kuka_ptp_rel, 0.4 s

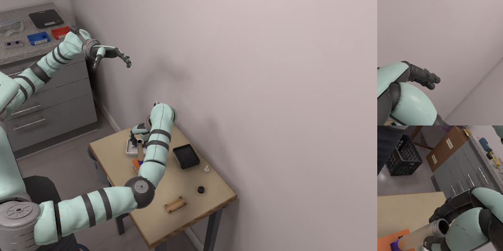R joints 86 27 -54 65 144 -108 -35, 515 9 982, 0 -1 -100, -55 83 -1, 15, tips 12 26 104, 20 54 105, 6 54 105. L joints 69 59 -16 108 -83 51 -119, 470 76 1316, -31 -95 -4, -95 31 -3, 81, tips 13 10 103, 18 -89 104, 3 -89 105. Torso joints 225. Base. Camera 173 -765 1905, 42 58 -70, 84 -55 5

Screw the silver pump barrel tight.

R: PTP_REL {A1 -3.09, A2 11.83, A3 -4.32, A4 24.69, A5 -30.47, A6 30.14, A7 40.47}
R: GRIP(0.4)
R: SET_thumb({thumb_x 0.7, thumb_y 3.1, thumb_z -1.2})
R: SET_index({index_x -0.1, index_y -2.5, index_z -1.1})
R: SET_middle({middle_x -0.5, middle_y -2.7, middle_z -1.1})
L: PTP_REL {A1 -0.15, A2 0.00, A3 0.13, A4 -0.11, A5 0.16, A6 0.09, A7 -0.27}
